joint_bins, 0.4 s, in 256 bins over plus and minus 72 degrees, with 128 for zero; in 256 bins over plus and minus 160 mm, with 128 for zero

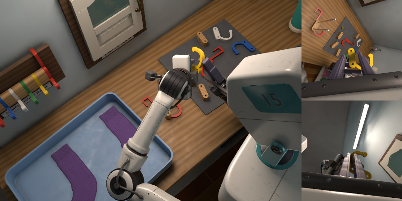R joints 26 58 -72 118 61 84 -166, 393 -203 389, 44 19 88, 88 -31 -37, 11. L joints 83 8 -60 101 -104 78 120, 423 -167 359, 19 -66 -72, 43 -61 67, 43. Torso joints 399. Base. Camera 98 384 1331, 33 -34 -88, -81 -59 -8

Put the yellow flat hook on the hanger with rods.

128 128 128 128 128 128 128 0 128 128 128 128 128 128 128 5 128 128 128 128
